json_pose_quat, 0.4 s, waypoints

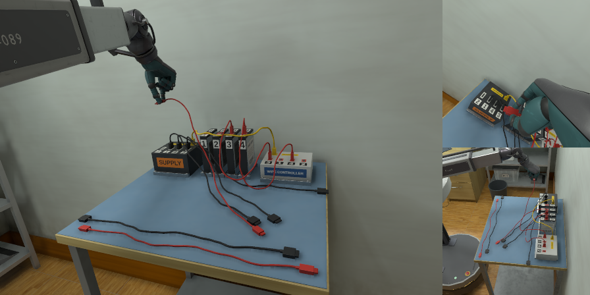R 764 147 287, -3 4 -100, 100 -5 -3, 0, tips 12 39 122, 16 64 122, 7 32 70, -8 29 64, -17 31 57. Base. Camera 41 -329 386, 88 35 -31, 34 -94 -9
{"arm": {"position": [0.764, 0.147, 0.287], "rotation": [0.024, -0.726, -0.687, -0.002], "gripper": 0.000, "thumb": [0.012, 0.039, 0.122], "index": [0.016, 0.064, 0.122], "middle": [0.007, 0.032, 0.070], "ring": [-0.008, 0.029, 0.064], "little": [-0.017, 0.031, 0.057]}, "base": [0.000, 0.000, 0.000]}

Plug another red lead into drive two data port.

{"arm": {"position": [0.780, 0.138, 0.305], "rotation": [0.000, -0.726, -0.687, 0.024], "thumb": [0.016, 0.055, 0.114], "index": [0.018, 0.047, 0.117], "ring": [-0.009, 0.029, 0.063], "little": [-0.016, 0.031, 0.057]}}
